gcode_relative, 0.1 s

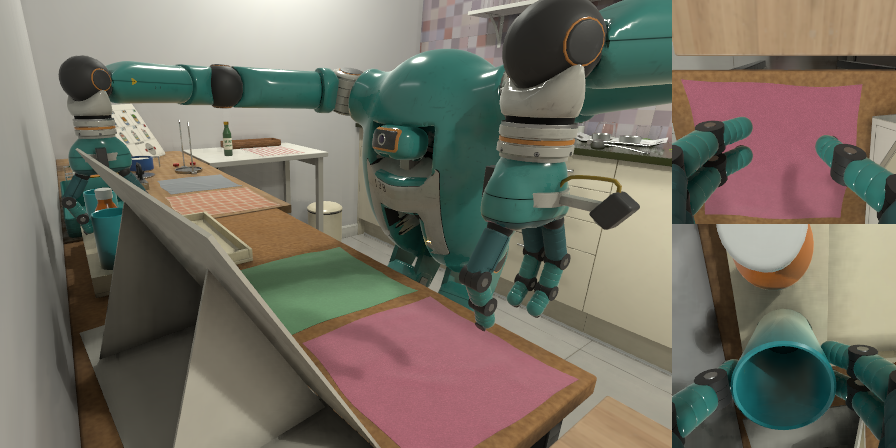R 665 -218 917, 0 1 -100, -99 17 0, 54, tips 0 -37 145, 12 33 147, -12 34 147. L 469 395 939, 0 -1 -100, 98 -20 0, 45, tips 0 31 145, 12 -30 147, -12 -30 147. Base. Camera 829 530 1138, -65 -69 -32, -73 68 1

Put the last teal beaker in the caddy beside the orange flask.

T1 G91 G1 X0.0 Y0.0 Z-2.2 A0.0 B0.0 C0.0 S39.0
T2 G91 G1 X0.0 Y0.0 Z0.0 A0.0 B0.0 C0.0 S45.1
